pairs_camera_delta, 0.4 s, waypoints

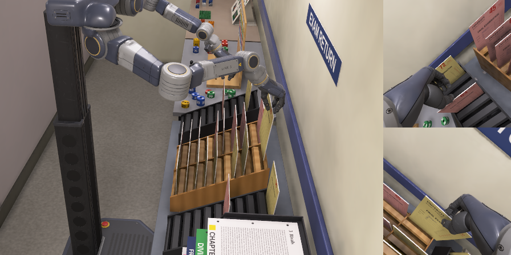R 288 -74 1715, -3 79 61, 99 -6 12, 0, tips 15 40 124, 21 53 126, 4 53 124, -12 49 122, -28 50 110. L 164 -239 2206, -3 85 52, -99 -11 12, 14, tips 16 -32 125, 22 -62 126, 4 -61 125, -12 -62 122, -28 -64 109. Base. Camera 2014, 3 -85 -53

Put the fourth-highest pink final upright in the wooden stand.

R: position x=+6 y=+5 z=+19 rotation rx=+0.8 ry=+0.2 rz=-0.3 thumb thumb_x=+1 thumb_y=+10 thumb_z=-4 index index_x=+0 index_y=-7 index_z=-3 middle middle_x=+0 middle_y=+0 middle_z=+0 ring ring_x=+0 ring_y=-1 ring_z=+0 little little_x=+0 little_y=+0 little_z=+0 | L: position x=-1 y=+12 z=+19 rotation rx=+0.3 ry=-0.3 rz=-0.5 grip=-1 thumb thumb_x=+0 thumb_y=+0 thumb_z=+0 index index_x=+0 index_y=-1 index_z=+0 middle middle_x=+0 middle_y=+0 middle_z=+0 ring ring_x=+0 ring_y=+0 ring_z=+0 little little_x=+0 little_y=+0 little_z=+0 | base forward=+0 left=+0 turn_left=+0.0
